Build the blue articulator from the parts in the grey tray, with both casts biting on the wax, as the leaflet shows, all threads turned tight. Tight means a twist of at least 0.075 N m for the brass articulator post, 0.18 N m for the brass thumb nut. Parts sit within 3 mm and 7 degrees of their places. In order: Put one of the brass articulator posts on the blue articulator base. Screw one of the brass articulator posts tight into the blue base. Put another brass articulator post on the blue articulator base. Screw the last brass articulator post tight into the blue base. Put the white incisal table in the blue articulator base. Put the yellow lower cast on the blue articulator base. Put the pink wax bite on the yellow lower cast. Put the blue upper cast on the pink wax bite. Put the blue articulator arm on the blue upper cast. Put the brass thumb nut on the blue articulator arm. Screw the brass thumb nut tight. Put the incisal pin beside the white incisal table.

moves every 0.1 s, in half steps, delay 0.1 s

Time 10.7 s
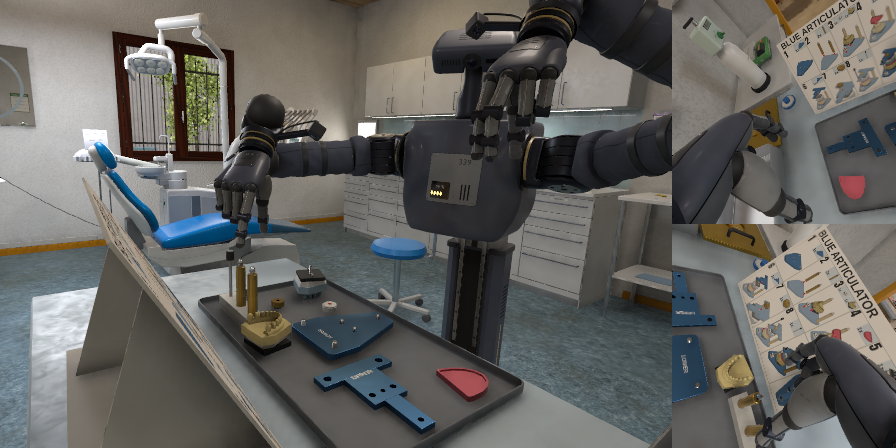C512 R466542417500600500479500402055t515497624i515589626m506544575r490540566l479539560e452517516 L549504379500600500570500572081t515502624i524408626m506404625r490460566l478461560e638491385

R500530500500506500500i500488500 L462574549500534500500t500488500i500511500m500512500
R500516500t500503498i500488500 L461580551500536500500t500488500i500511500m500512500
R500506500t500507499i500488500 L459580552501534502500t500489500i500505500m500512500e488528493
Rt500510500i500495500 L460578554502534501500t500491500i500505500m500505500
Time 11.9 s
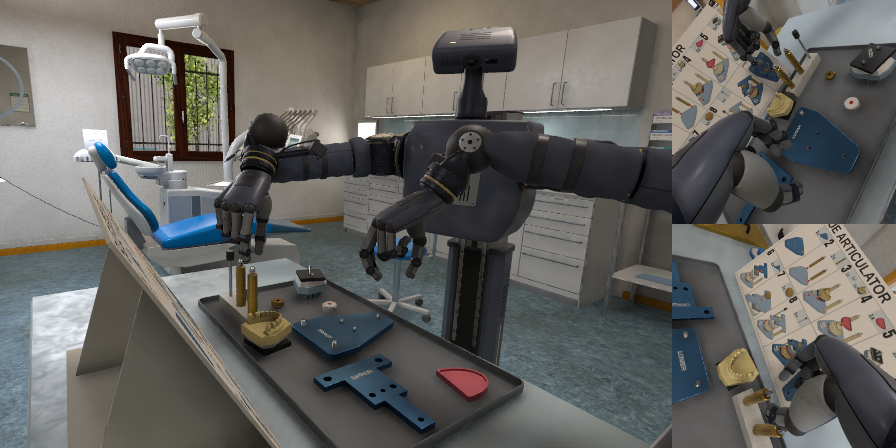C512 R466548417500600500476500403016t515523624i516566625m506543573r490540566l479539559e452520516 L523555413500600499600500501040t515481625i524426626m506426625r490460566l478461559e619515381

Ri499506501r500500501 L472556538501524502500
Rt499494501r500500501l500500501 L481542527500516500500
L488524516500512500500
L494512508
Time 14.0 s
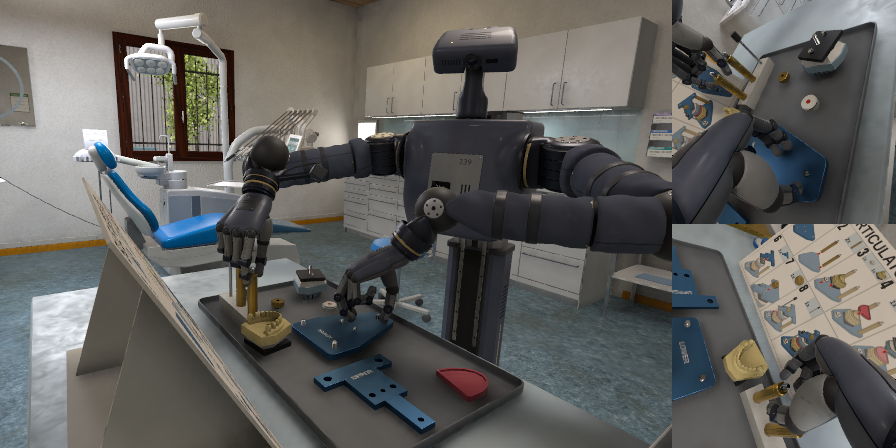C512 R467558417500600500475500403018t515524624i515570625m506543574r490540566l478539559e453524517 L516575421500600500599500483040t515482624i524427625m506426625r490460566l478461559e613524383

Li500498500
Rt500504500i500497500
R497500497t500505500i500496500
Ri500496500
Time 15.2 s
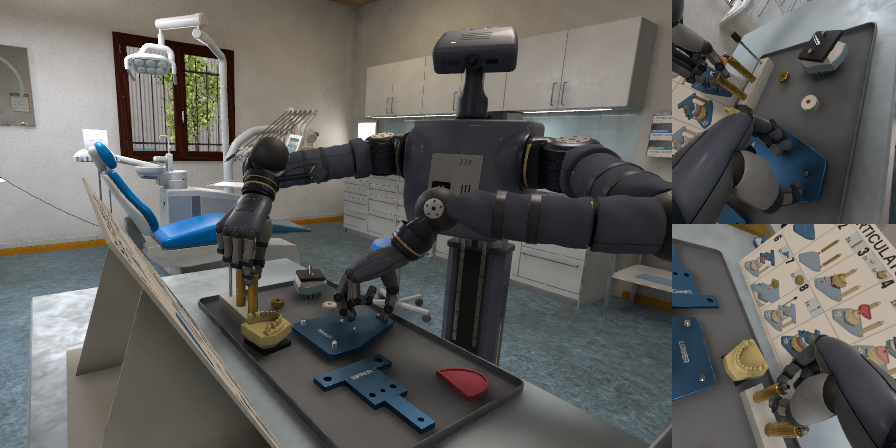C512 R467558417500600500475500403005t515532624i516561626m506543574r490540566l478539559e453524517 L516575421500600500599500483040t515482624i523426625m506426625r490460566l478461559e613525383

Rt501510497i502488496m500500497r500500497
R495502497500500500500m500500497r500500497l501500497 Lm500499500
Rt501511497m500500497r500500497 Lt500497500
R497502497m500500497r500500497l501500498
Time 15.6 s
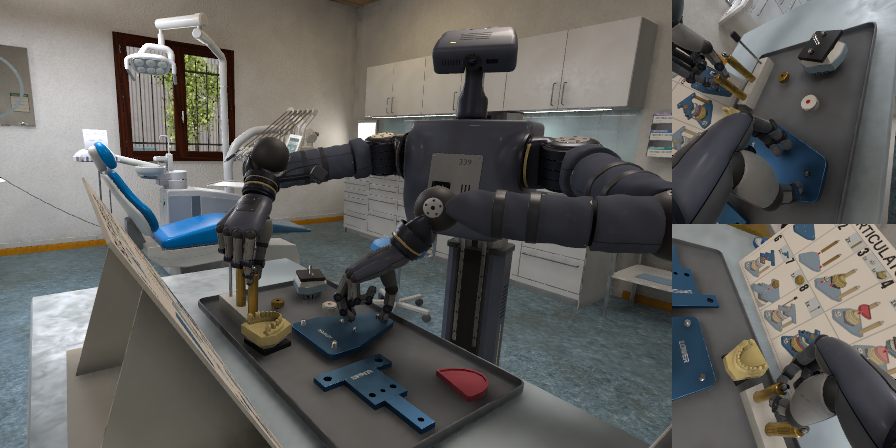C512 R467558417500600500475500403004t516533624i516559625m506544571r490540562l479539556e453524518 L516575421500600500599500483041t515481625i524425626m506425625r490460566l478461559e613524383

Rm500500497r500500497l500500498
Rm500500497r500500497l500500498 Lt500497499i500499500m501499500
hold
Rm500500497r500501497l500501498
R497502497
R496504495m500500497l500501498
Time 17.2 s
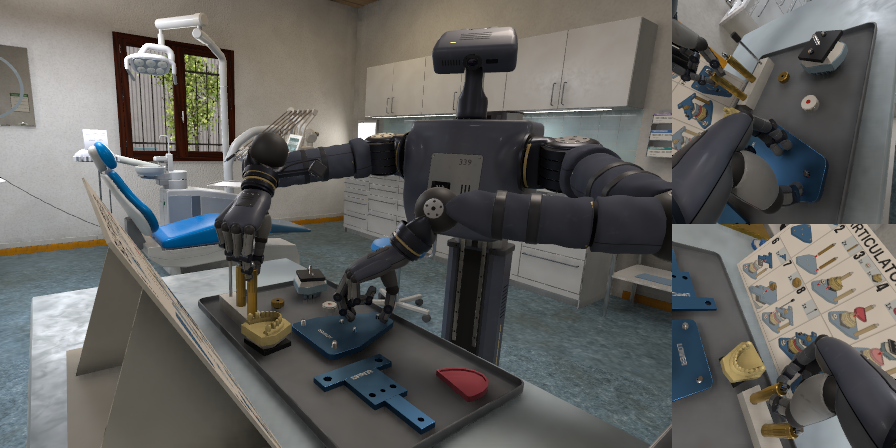C512 R466555417500600500475500403004t516533624i516559625m507545563r490542556l478542551e453523517 L516575421500600500599500483041t515482624i524426625m507426625r490460566l478461559e613525383

R511456488
R527458479500498500500 Lt500494500
R547464467 Li501500500m499500501
R566472457502496499500e517478438
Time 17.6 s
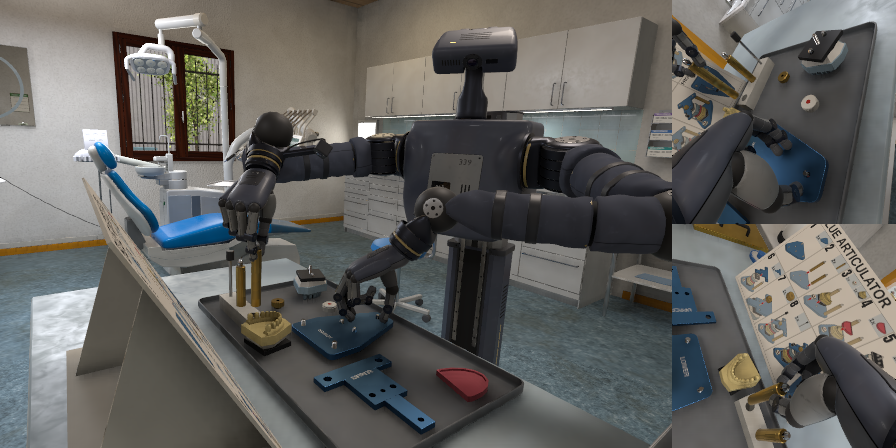C512 R470545415500600500475500403004t516533624i516559625m507545563r490542556l478542551e453519513 L516575421500600500599500483041t515482624i524425625m507425625r490460566l478461559e613524383

R578482447e523480430
R583498444500498500500e529490429 Lt500494500i499500500
R582512446500496500500
R575524450
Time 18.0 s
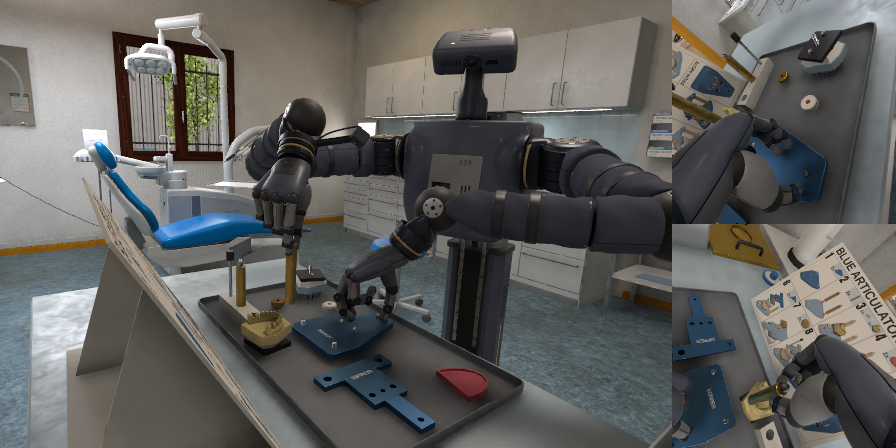C512 R489542403500600500478500402004t516533624i516559625m507545563r490542556l478542551e460516495 L516575421500600500599500483041t515481625i524425625m506425626r490460566l478461559e613525382

R561532459499498498500
R543532470 Lt500494499
R524526482 Lm501500500
R508518491
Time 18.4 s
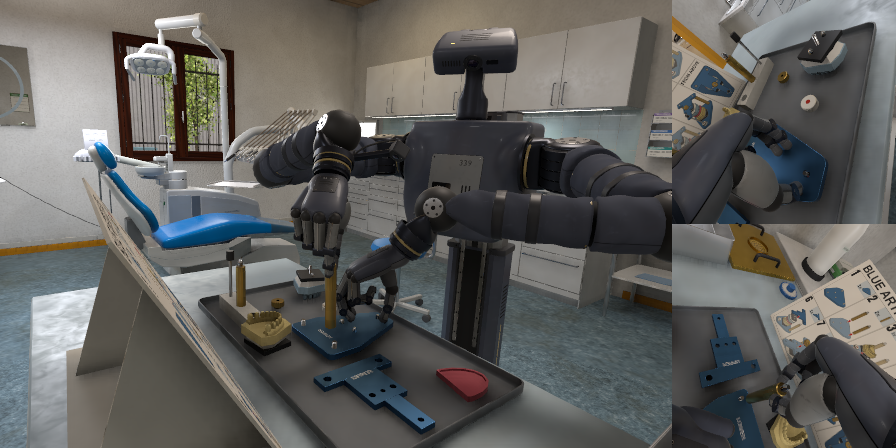C512 R500547396500600500479500402004t516533624i516559625m507545563r490542556l478542551e464518488 L516575421500600500599500483041t515481625i523425625m506425626r490460566l478461559e613525382

R499510496
Li500501500
hold
hold
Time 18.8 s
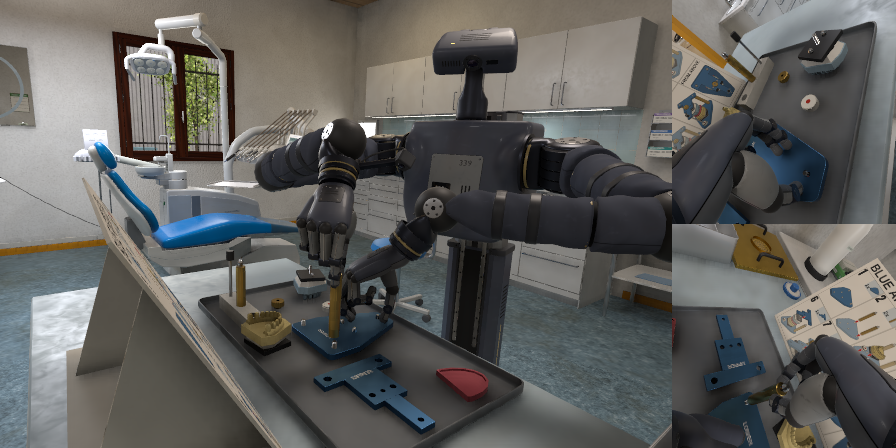C512 R502549396500600500479500402004t516533624i516559625m507545563r490542556l478542551e465519487 L516575421500600500599500483041t515481624i524425625m507425625r490460566l478461559e613525382

R498502499500498500500
R499502498 Li500501500
R499504498 Lt500493499m500501500
R499506498
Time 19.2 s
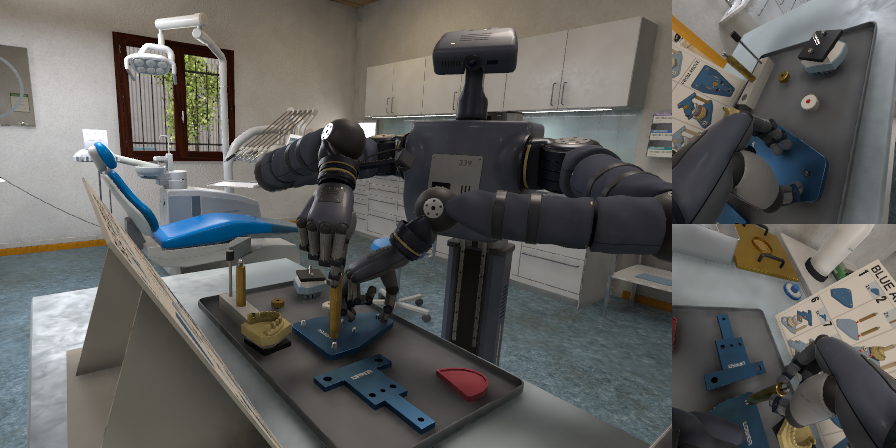C512 R502550396500600500480500402004t516533624i516559625m507545563r490542556l478542551e465520487 L516575421500600500599500483041t515481624i524425625m507425625r490460566l478461559e613525382

R500508500
R498510501
R498512499 Lt499493500m499501501
R498512499
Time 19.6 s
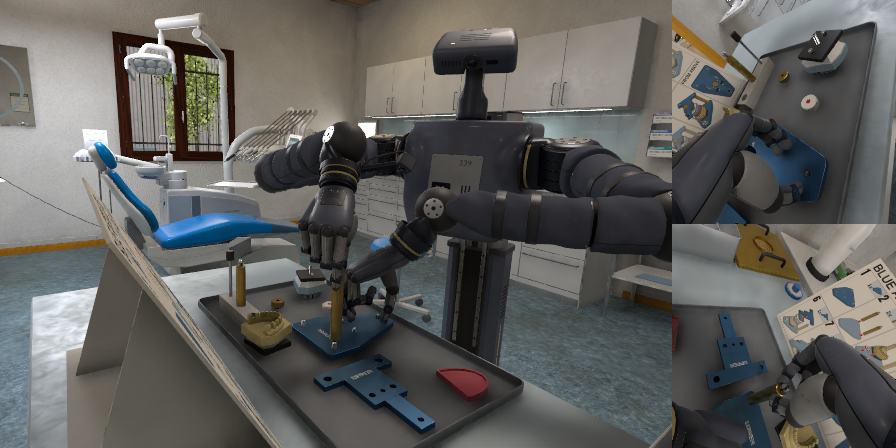C512 R502551396500600500480500402004t516533624i516559625m507545563r490542556l478542551e465521487 L516575421500600500599500483041t515481624i524425625m507425625r490460566l478461559e613525382

R498512499
R497512497
R497512497 Lt500493499
R497508497
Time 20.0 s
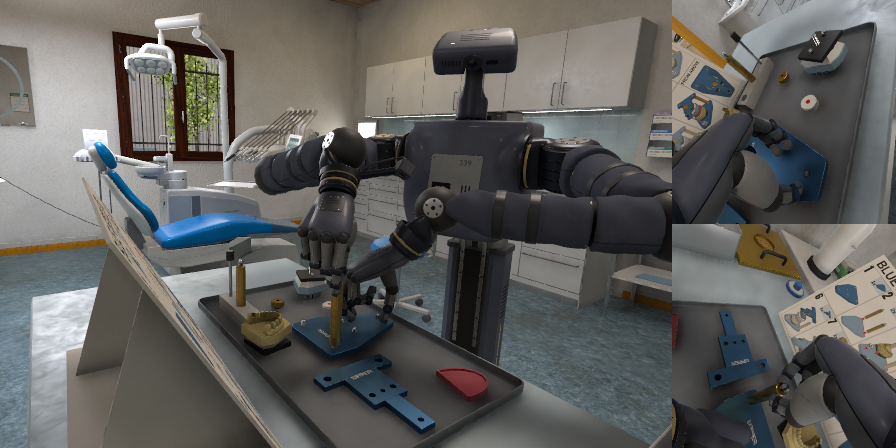C512 R502554396500600500480500402004t516533624i516559625m507545563r490542556l478542551e465522488 L516575421500600500599500483040t515481625i524426625m506426625r490460566l478461559e613525382

R498506499
hold
Li500499500
hold
Lm501500500
Rt501511497m500500501r500500501
Rt500500499i500500499m500500502l500500501
Rt500495500i501505500m500500503r500499502l500499502 L501522498t500496500
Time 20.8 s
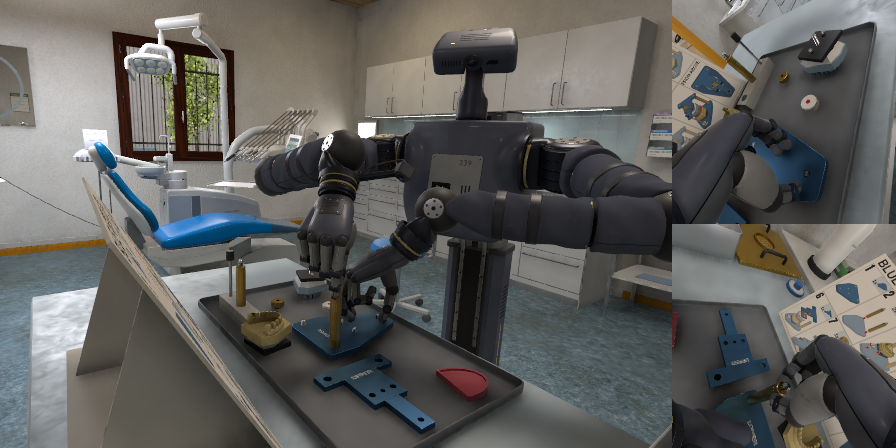C512 R502554396500600500480500402004t515534624i516560625m507545563r490542556l478542551e465522488 L516575421500600500599500483038t515479624i524425625m506426625r490460566l478461559e613525382

Rt496496500i503504500r500499502
Rt492498500i508501500m500500502r500499502l501499502
Rt488503500i510496500m500500502r500500502l501500502 Lt500497500m500499500
Rt490506500i510494500r500500502
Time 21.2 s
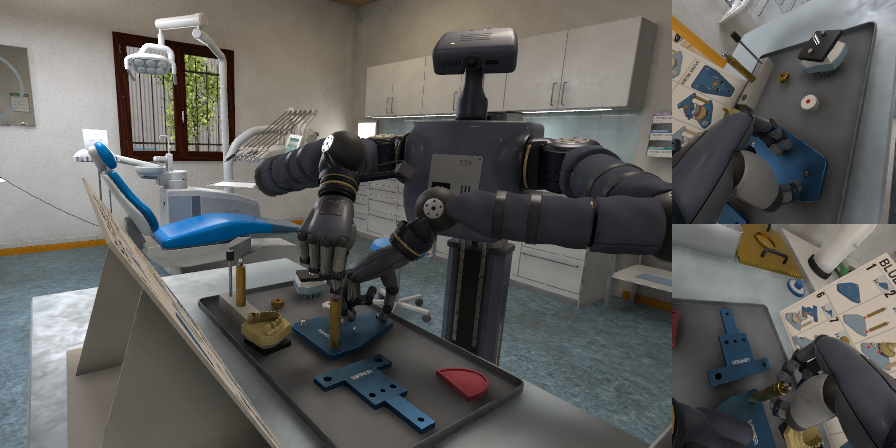C512 R502554396500600500480500402009t510530624i522564625m507545566r490541559l478540554e465522488 L516575421500600500599500483038t515479624i524425625m507426625r490460566l478461559e613525382

Rt496508500i505493500m500500502 Li500500501m500499501
Rt504510499i498491498r500500501l500500501 Lt500498501
Rt509512499i494488497r500500501
Rt511508499i494491497
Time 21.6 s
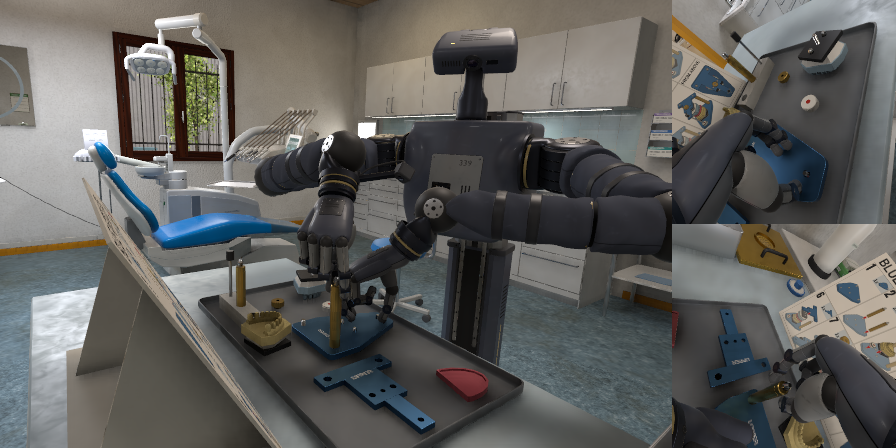C512 R502554396500600500480500402000t505538624i527555625m507545568r490541561l478541555e465522488 L516575421500600500599500483038t515479624i524426626m507426625r490460566l478461559e613525382

Lt501499500
Rt510507498i496492497m500500501 Lm499499500
Rt510508497i496492496l501500501 Lt501500500
Rt511509497i496491496r500500501
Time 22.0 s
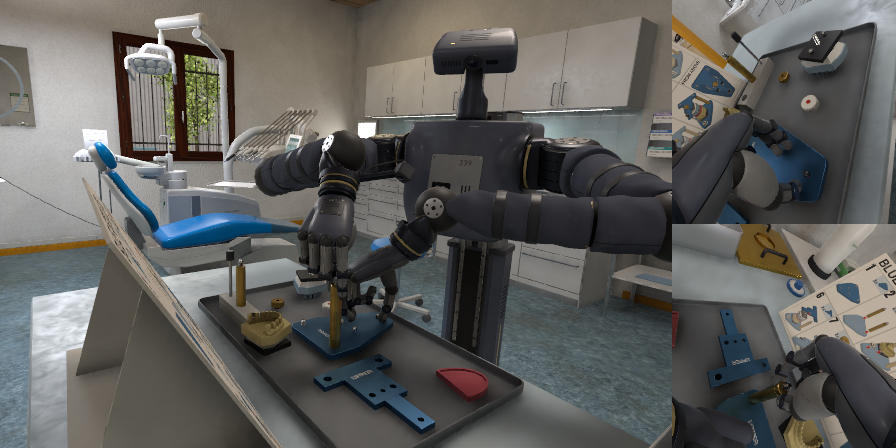C512 R502554396500600500480500402000t507537624i524556626m507545569r490541561l478541556e465522488 L516575421500600500599500483038t515479625i524426626m506426626r490460566l478461559e613525382

Ri495491496 Li500500499
Rt510511496 Lt501500500i500499499
Rt509512496i496489496
Rt508513495 Lt501501500m501500500
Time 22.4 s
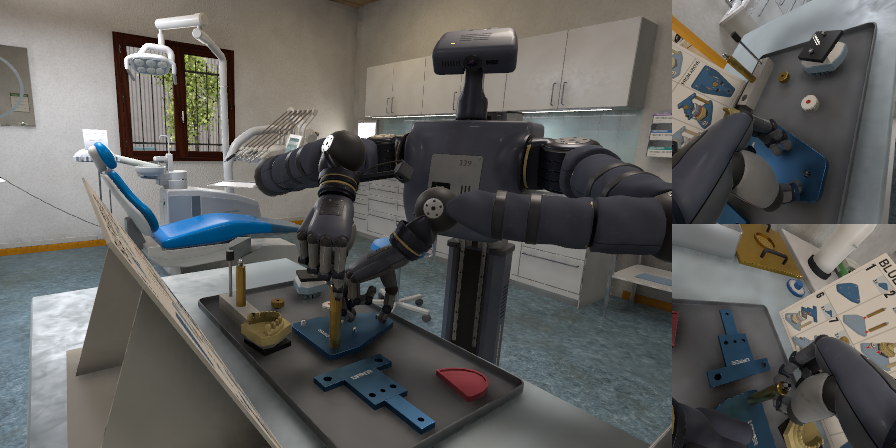C512 R502554396500600500480500402003t512534624i519560626m507545569r490541562l479541557e465522488 L516575421500600500599500483039t515479624i524426625m506425625r490460566l478461559e613525382

Rt503500500i497500500
Rt502497500i499502500
Rt501495500i499505500 Li500500501
Rt500496499i501503499 Lt500501501
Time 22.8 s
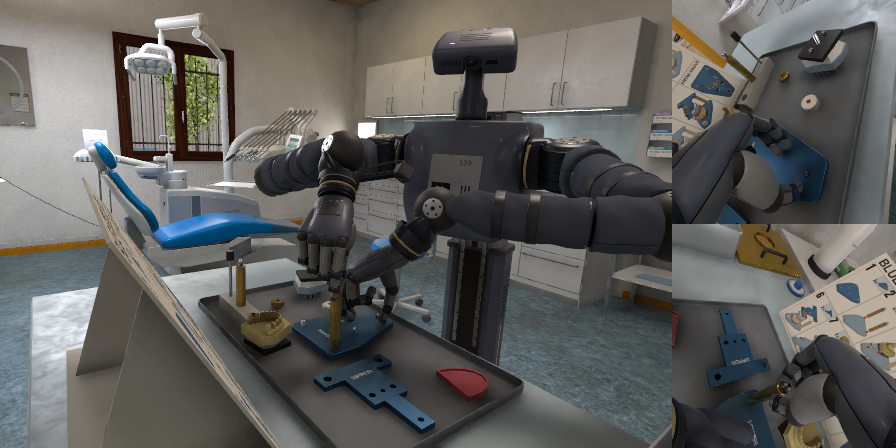C512 R502554396500600500480500402007t516532625i516562626m507545569r490541562l479541557e465522488 L516575420500600500599500483039t515480624i524425625m506425625r490460566l478461559e613525382

Rt494499499i506502499
R499502496t489503500i511498500
Rt487506500i512495500
Rt492507500i507493500
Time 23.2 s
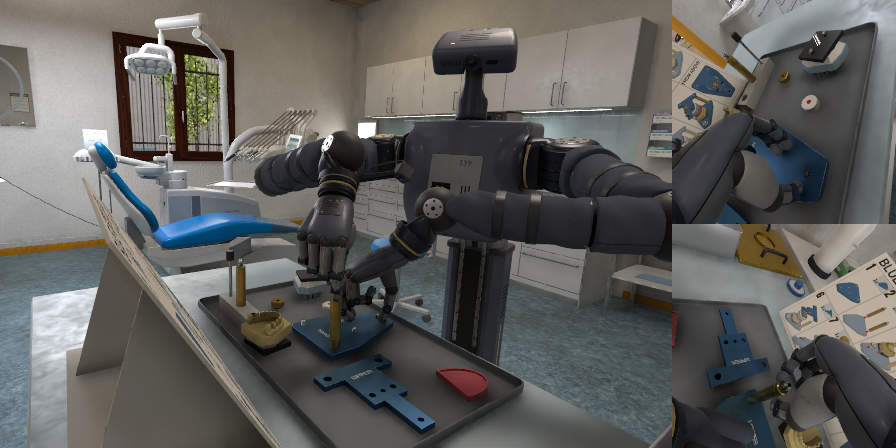C512 R502554396500600500480500402008t508531624i524563625m507545569r490541562l479541557e465522488 L516575421500600500599500483039t515480624i524426626m507425625r490460566l478461559e613525382

Rt500509499i500491499
Rt507511499i495489498 Lt500502500
Rt510512498i494488496
Rt511507499i496492497
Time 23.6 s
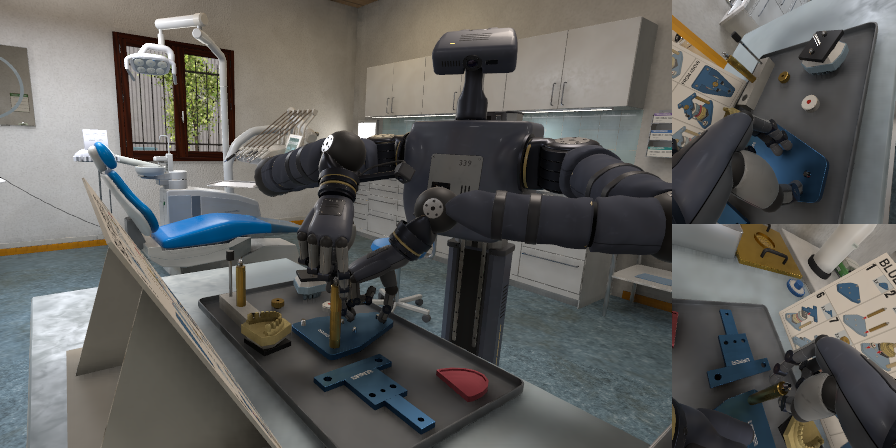C512 R502554396500600500480500402000t505538624i526555625m507545569r490541562l479541557e465522488 L516575421500600500599500483039t515480624i524426625m507425625r490460566l478461559e613525382

Ri496493497 Lt500502501
Rt511507498
Ri495492496 Lm499500500
Rt510510497 Lt499502501
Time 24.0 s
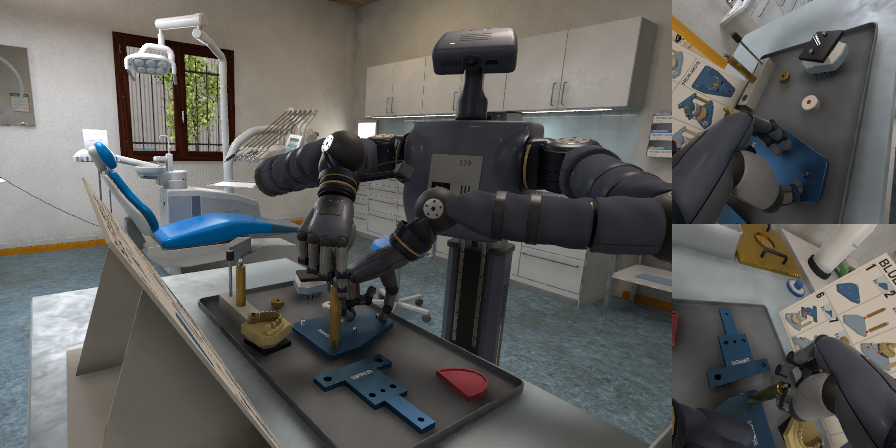C512 R502554396500600500480500402000t507537624i524556626m507545569r490541562l479541557e465522488 L516575421499600500599501483039t515480624i524426626m507425625r490460566l478461559e613525382

Rt510511496i495490496 Li500499500
Rt510512496
Rt510512495i497489496 Lm501500500
Rt509513495
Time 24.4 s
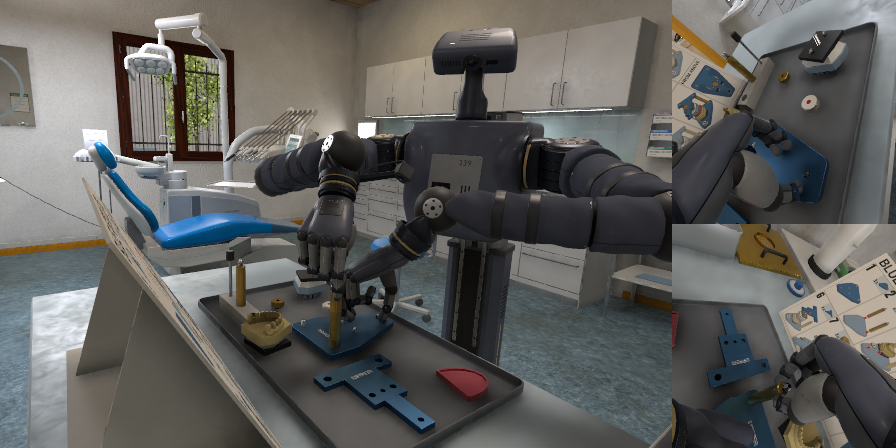C512 R502554396500600500480500402003t512534624i518559626m507545569r490541562l479541557e465522488 L516575421500600500599500483039t515480625i523426625m506425625r490460566l478461559e613525382

Rt504499500i498502500 Lt499503500
Rt502496500i499505500
Li501498500
Rt497498499i504503499
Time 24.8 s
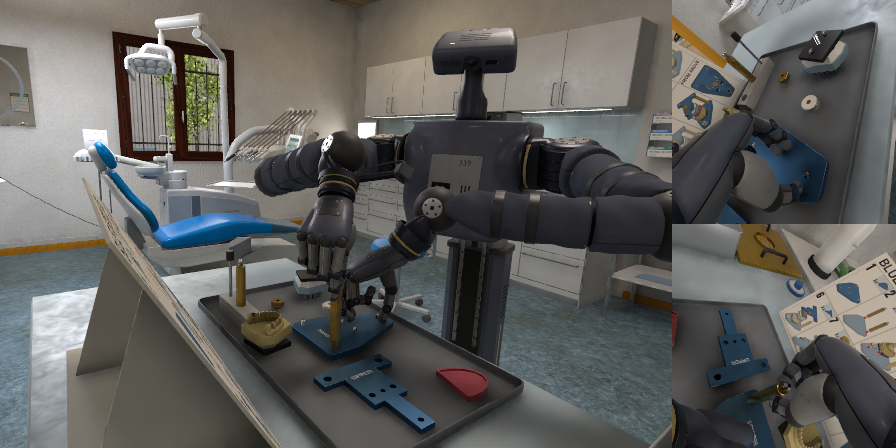C512 R502554396500600500480500402008t516531624i515563626m507545569r490541562l479541557e465522488 L516575421500600500599500483039t515480624i523426625m507426625r490460566l478461559e613525382

Rt491501500i509500500
Rt487505500i512496500 Lt499503501
Rt488506500i510494500
Rt496508499i503492499
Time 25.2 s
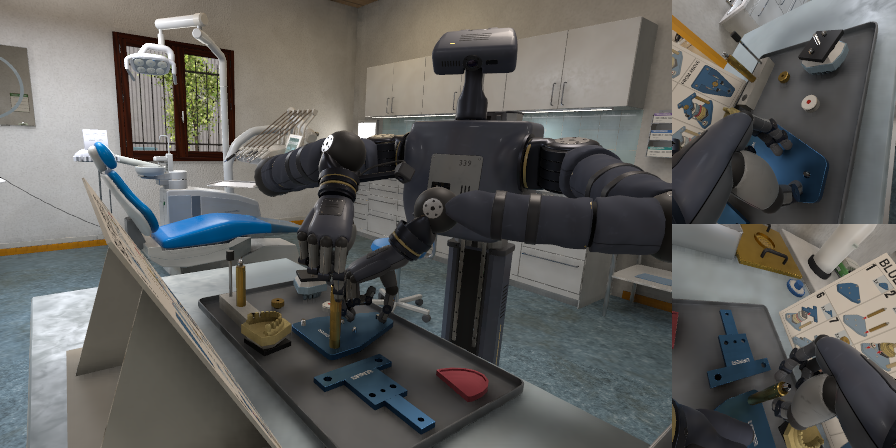C512 R502554396500600500480500402008t508531624i524563626m507545569r490541562l479541557e465522488 L516575421500600500599500483040t515480624i524426625m507426625r490460566l478461559e613525383

Rt505510499i497490498 Lm499500501
Rt510512498i494488497 Lt499504501
Rt511507499i495492498 Li500499501
Lt500504501
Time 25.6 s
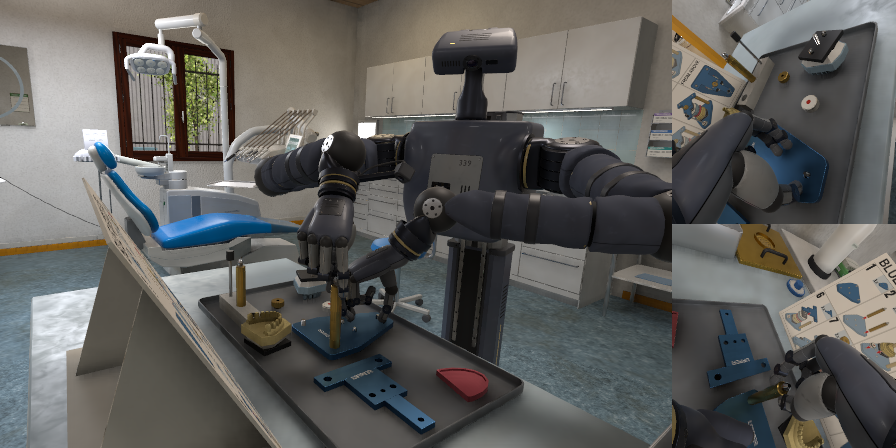C512 R502554396500600500480500402000t505538624i526555625m507545569r490541562l479541557e465522488 L516575421500600500599500483040t515480624i524425625m506426625r490460566l478461559e613525382

Rt510507499i496492497
Rt510508497i496492496 Li499500500
Rt511509497i496491496
Ri496491495
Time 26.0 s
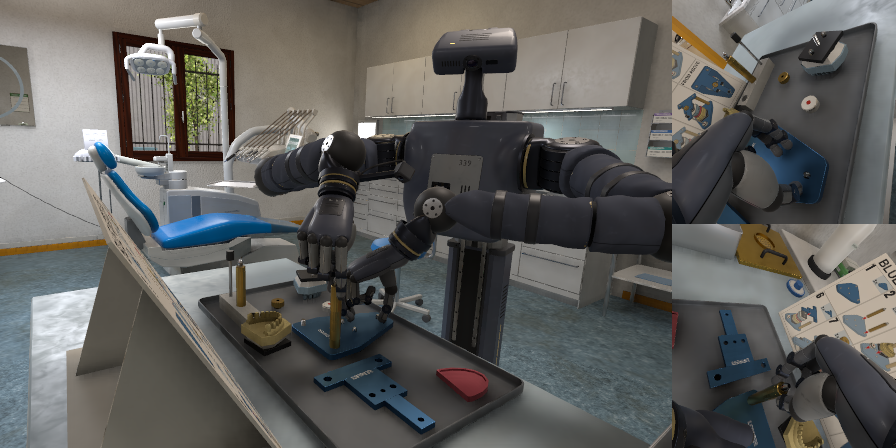C512 R502554396500600500480500402000t507536624i523557626m507545569r490541562l479541557e465522488 L516575421500600500599500483040t514481625i524425626m506426626r490460566l478461559e613525382

Rt511511496i496490496 Lm501499500
hold
Rt509513495i498488496
Rt505500500i498501500 Lt501504501
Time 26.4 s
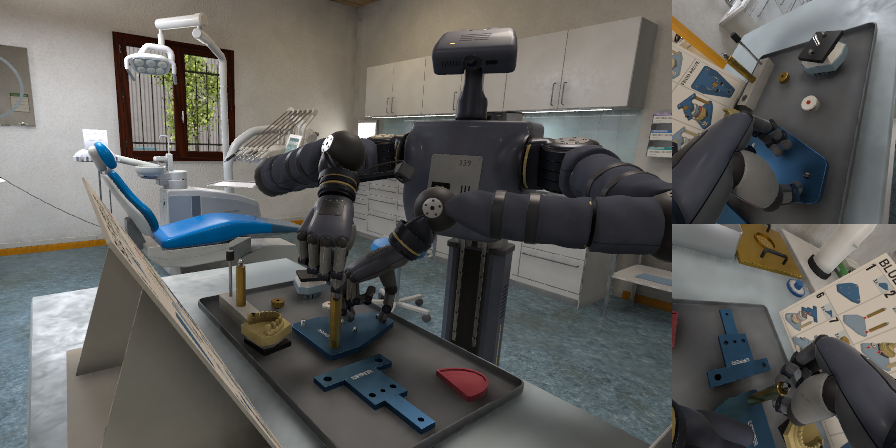C512 R502554396500600500480500402003t512534624i518560625m507545569r490541562l479541557e465522488 L516575421500600500599500483040t515481625i523425626m506426625r490460566l478461559e613525382

R499502498t503497500i498503500 Lm500499500
Rt502496500i499505500 Lt501504500i500501499
Rt499497500i502503500
Rt493499500i507501500 Li500501500
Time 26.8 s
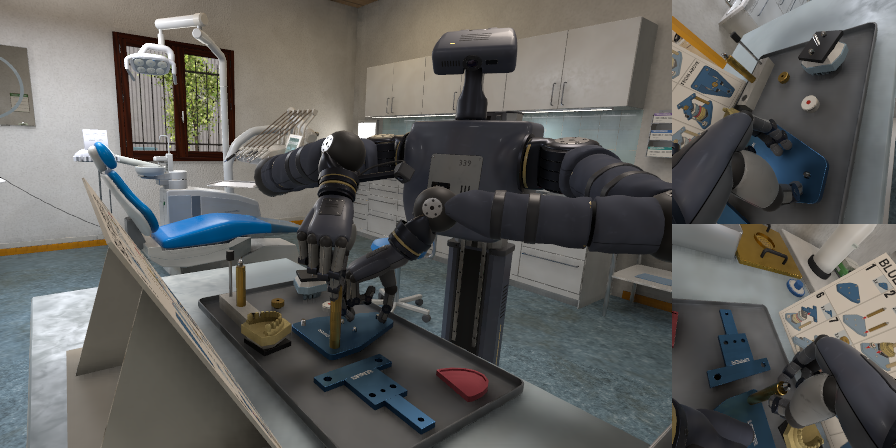C512 R502554396500600500480500402009t516530624i515564626m507545569r490541562l479541557e465522488 L516575421500600500599500483040t515480624i523426625m507425625r490460566l478461559e613525383

Rt488503500i511497500
Rt487506500i511494500
Rt493507499i506493499 Lt501504501
Rt502509499i500491498 Li500499500
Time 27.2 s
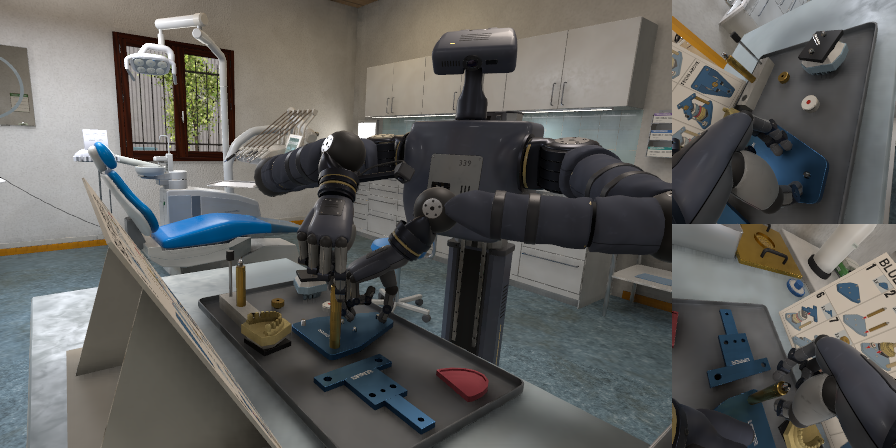C512 R502554396500600500480500402005t503533624i527560626m507545569r490541562l479541557e465522488 L516575421500600500599500483040t515481624i523426625m507426625r490460566l478461559e613525382

Rt509512498i495488497
Rt510512498i494488497
Rt510507499i495492497
Lm499500501
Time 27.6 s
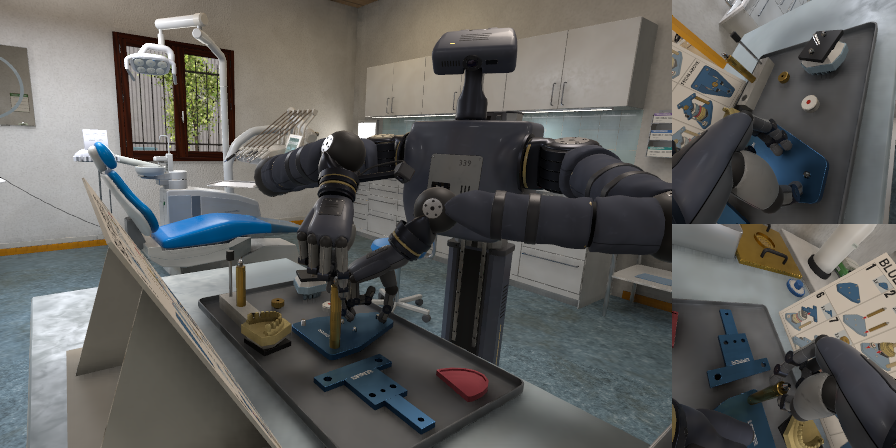C512 R502554396500600500480500402000t505538624i526555625m507545569r490541562l479541557e465522488 L516575421500600500599500483040t515481624i523426625m507425625r490460566l478461559e613525382

Rt511508498i496492496 Li501499501
Rt511509497i496491496
Rt511509496i495491496
Rt511510496i495490496
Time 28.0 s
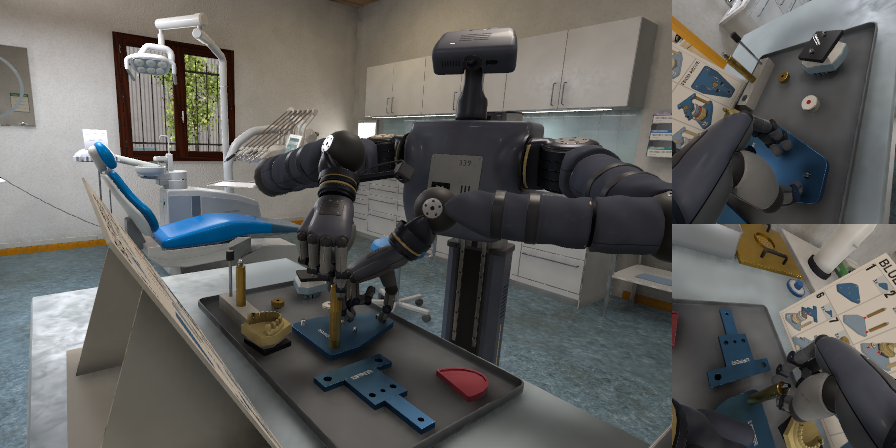C512 R502554396500600500480500402000t507536624i523558626m507545569r490541562l479541557e465522488 L516575421499600500599501483040t515481624i524426626m506426625r490460566l478461559e613525382

Rt511512496 Lt500504501i500498500
Rt509513496i498488496
Ri500488496 Lm500499500
Rt503498500i499502500
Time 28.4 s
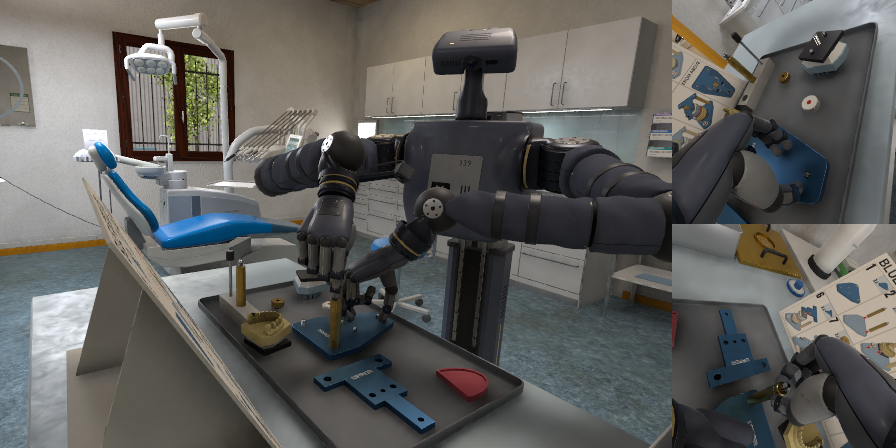C512 R502554396500600500480500402004t514534624i517560626m507545569r490541562l479541557e465522488 L516575421500600500599500483040t515481624i524426626m506426625r490460566l478461559e613525382

Rt502495500i499505500 Lt500504501m501499500
Rt500496499i500505499
Rt495498499i504503499
Rt489502500i509499500
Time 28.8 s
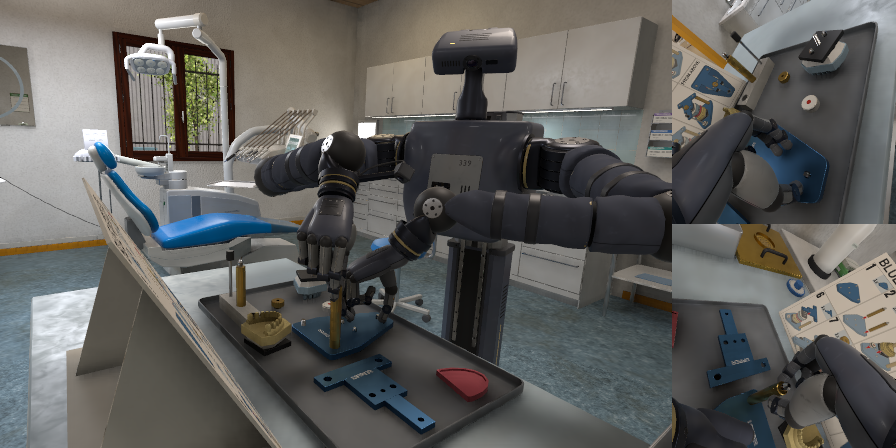C512 R502554396500600500480500402010t516530624i516564625m507545569r490541562l479541557e465522488 L516575421500600500599500483040t515480625i524425625m506425625r490460566l478461559e613525382

Rt487505500i512495500
Rt491507500i509493500
Rt498508499i502492499
Rt506511499i496489498
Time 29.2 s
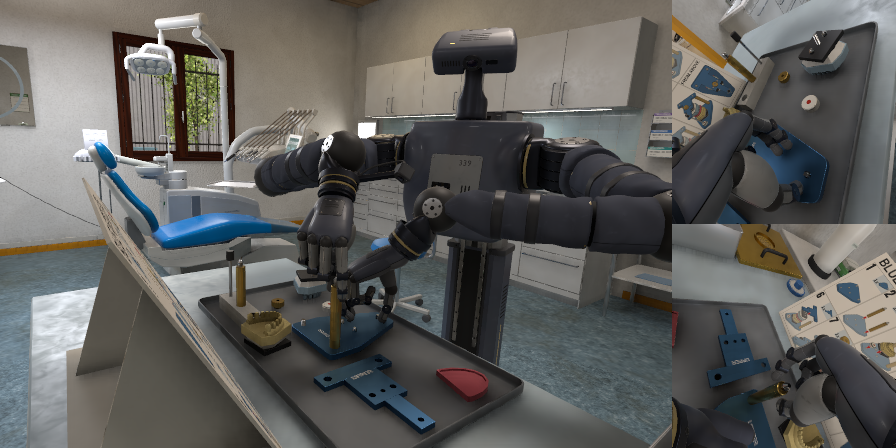C512 R502554396500600500480500402002t503535624i529559625m507545569r490541562l479541557e465522488 L516575421500600500599500483040t515480625i524425625m507425625r490460566l478461559e613525382

Rt510512498i494488496
Rt510507499i495492497
Rt511507499i496492497 Li499500500
Rt511507498i496492497 Lt500505501
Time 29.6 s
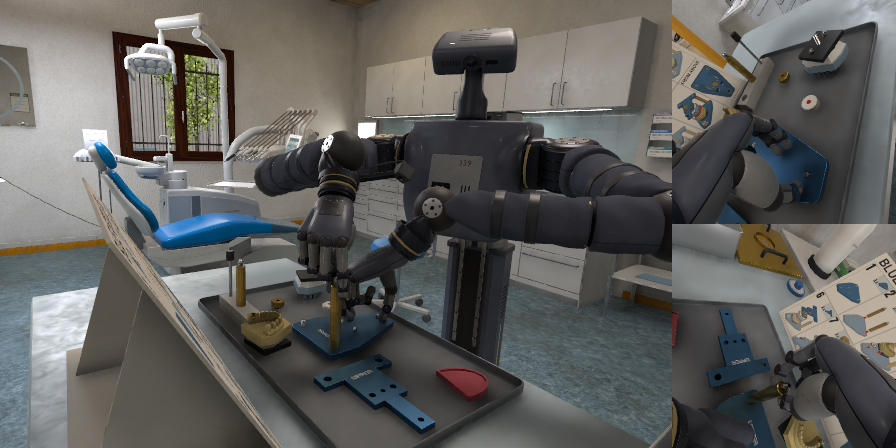C512 R502554396500600500480500402000t505538624i525555625m507545569r490541562l479541557e465522488 L516575421500600500599500483040t515480625i524425625m507425625r490460566l478461559e613525382

Ri496491496
Rt510509497i495491496
Rt510510496i495490496
Rt510511496 Lt500505500
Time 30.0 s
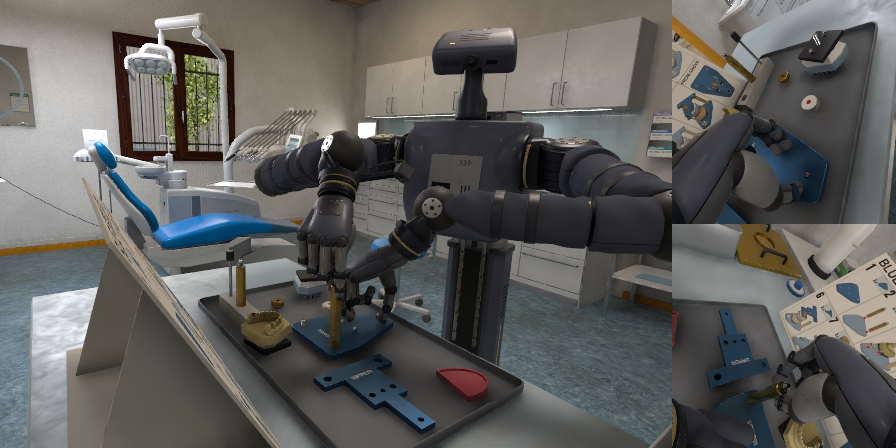C512 R502554396500600500480500402001t509535624i522558625m507545569r490541562l479541557e465522488 L516575421500600500599500483040t515480625i523425625m507425625r490460566l478461559e612525382

Ri497488496
Rt508513496i499488496 Li501500500
Rt503500500i498501500
Rt502497500i500504500 Lm499499501
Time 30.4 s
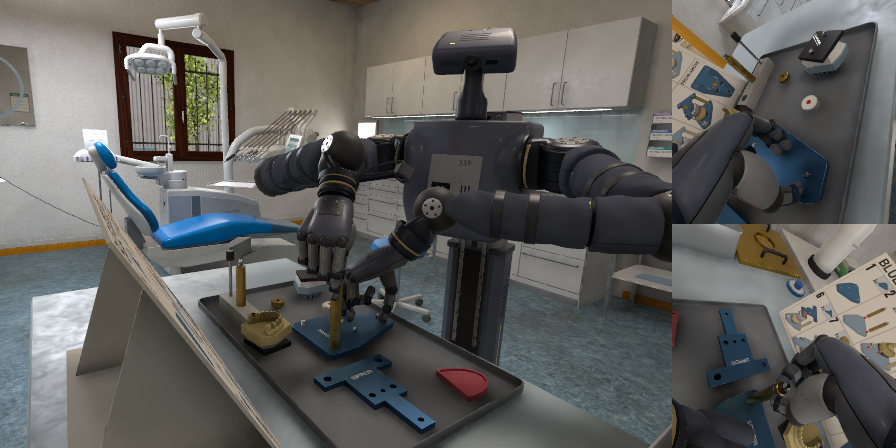C512 R502554396500600500480500402004t515533624i516560626m507545569r490541562l479541557e465522488 L516575421500600500599500483040t515481624i523426625m507426625r490460566l478461559e613525382

Rt501496499i499505499
Rt498497499i503503499
Rt492500500i508500500
Rt487504500i512496500 Lm500499501
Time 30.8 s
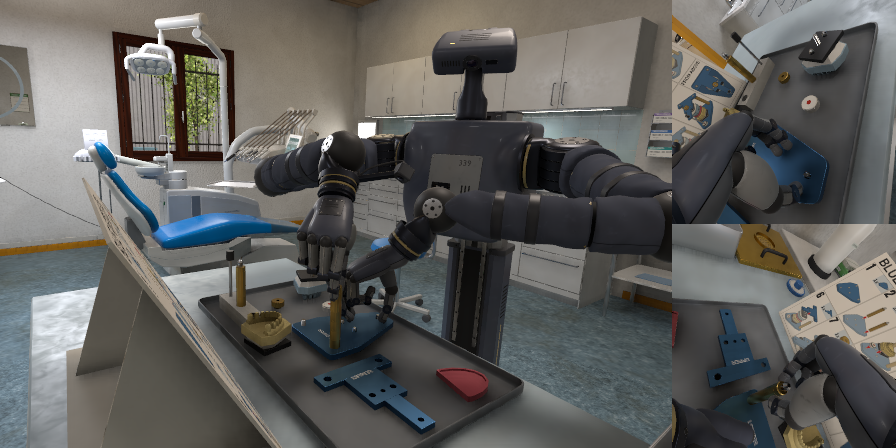C512 R502554396500600500480500402010t515530624i517564625m507545569r490541562l479541557e465522488 L516575421500600500599500483040t515481624i524426625m506426625r490460566l478461559e613525383

Rt488506500i511494500
Rt495507500i505493500
Rt503510499i498491498
Rt509512498i494488497
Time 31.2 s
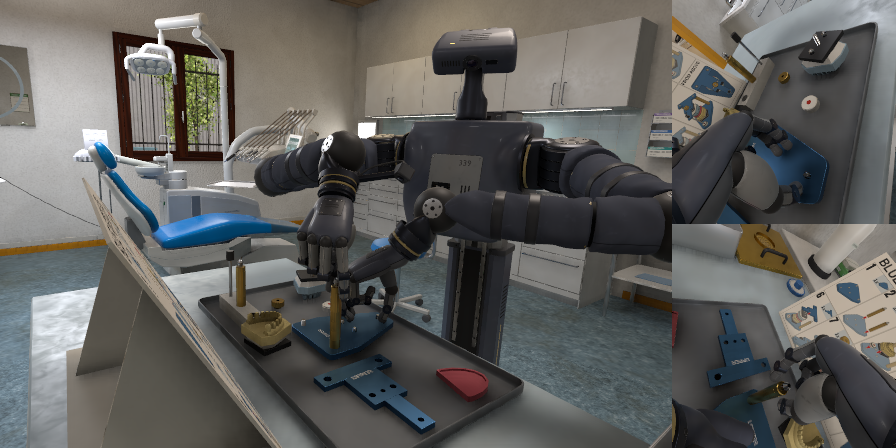C512 R502554396500600500480500402000t503536624i529558625m507545569r490541562l479541557e465522488 L516575421500600500599500483040t515481624i524426625m506426625r490460566l478461559e613525383

Rt511508499i494491497
Lt500503502m501499501
hold
Rt510508497i496492496 Lt500503501
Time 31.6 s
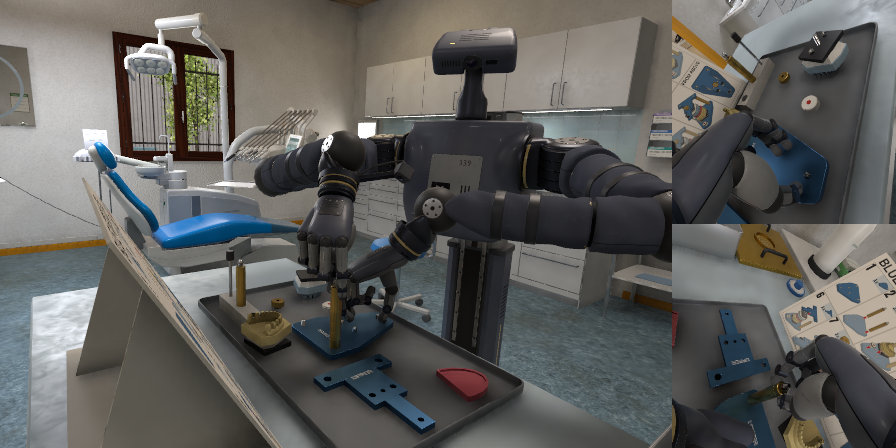C512 R502554396500600500480500402000t506538624i525556625m507545569r490541562l479541557e465522488 L516575421499600500599500483040t515481624i524426625m506426625r490460566l478461559e613525382

Rt511509497i496491496
Rt511510496i495491496 Lt499504500m500499500
Rt511511496i496490496
Ri496489496
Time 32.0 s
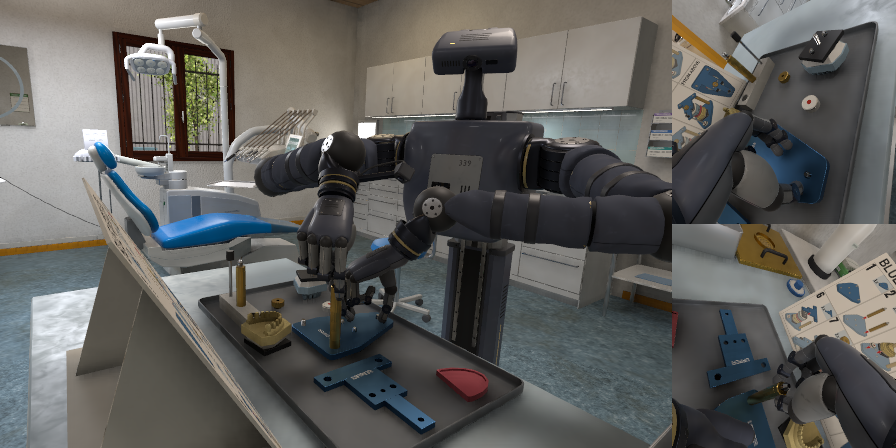C512 R502554396500600500480500402001t509535624i521558625m507545569r490541562l479541557e465522488 L516575421500600500599500483040t515481625i524426625m507426626r490460566l478461559e613525382

Rt509513496
Rt505500500i498501500
Rt503498499i499503500 Li499500500
Rt502496499i499505500 Lt499504500
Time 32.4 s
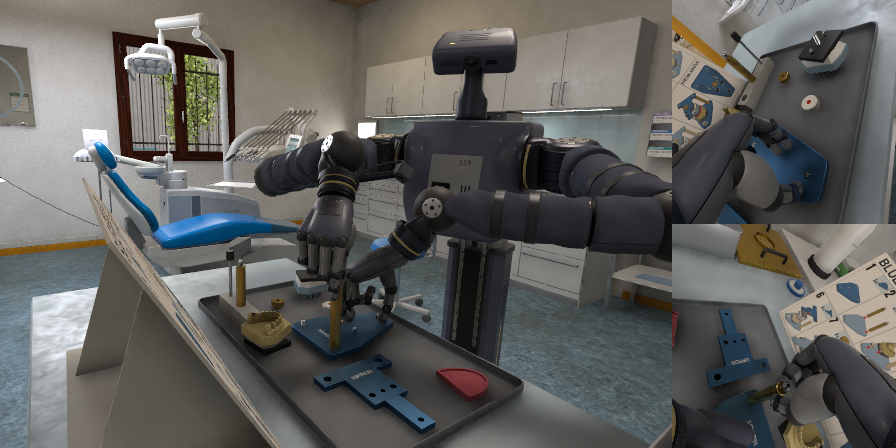C512 R502554396500600500480500402004t515533625i516560626m507545569r490541562l479541557e465522488 L516575421500600500599500483040t515481625i524426625m506426625r490460566l478461559e613525382

Rt500497499i501503499
Rt494498500i506501500
Rt489502500i511498500
Rt487506500i512495500
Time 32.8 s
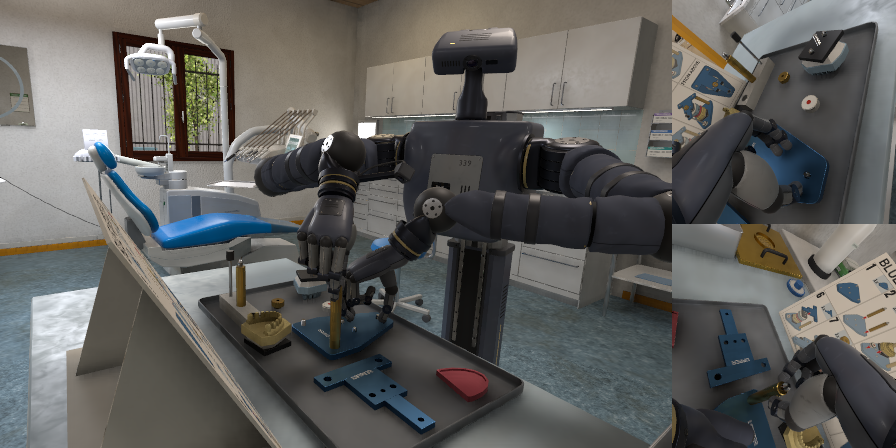C512 R502554396500600500480500402010t513529624i519564625m507545569r490541562l479541557e465522488 L516575421500600500599500483040t515481624i523426625m506426625r490460566l478461559e613525382

Rt491507500i507493500
Rt499509500i500492499
Rt507511499i495489497
Rt510512498i494488496
